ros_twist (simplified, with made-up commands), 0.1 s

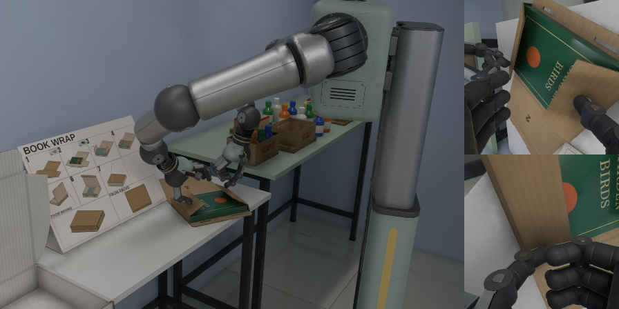R 388 -181 59, 24 7 -97, 82 51 24, 0, tips 0 0 145, 23 12 108, 0 11 108, -23 11 108. L 455 -42 90, -32 -65 -69, 30 62 -73, 70, tips 0 45 145, 23 -43 147, 0 -43 147, -23 -43 147. Base. Camera 43 1305 704, 21 -92 -34, -97 -23 4

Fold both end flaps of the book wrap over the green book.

right_twist: {linear: {x: 0.027, y: 0.025, z: -0.037}, angular: {x: 0.00, y: 0.00, z: 0.00}}
right_gripper: {position: 0.000}
right_thumb: {thumb_x: 0.000, thumb_y: 0.000, thumb_z: 0.000}
right_index: {index_x: 0.000, index_y: 0.000, index_z: 0.000}
right_middle: {middle_x: 0.000, middle_y: 0.000, middle_z: 0.000}
right_ring: {ring_x: 0.000, ring_y: 0.000, ring_z: 0.000}
left_twist: {linear: {x: -0.025, y: -0.022, z: -0.044}, angular: {x: 0.00, y: 0.00, z: 0.00}}
left_gripper: {position: 0.072}
left_thumb: {thumb_x: 0.000, thumb_y: 0.004, thumb_z: 0.010}
left_index: {index_x: 0.000, index_y: 0.000, index_z: 0.000}
left_middle: {middle_x: 0.000, middle_y: 0.000, middle_z: 0.000}
left_ring: {ring_x: 0.000, ring_y: 0.000, ring_z: 0.000}
cmd_vel: {linear: {x: 0.000, y: 0.000}, angular: {z: 0.00}}
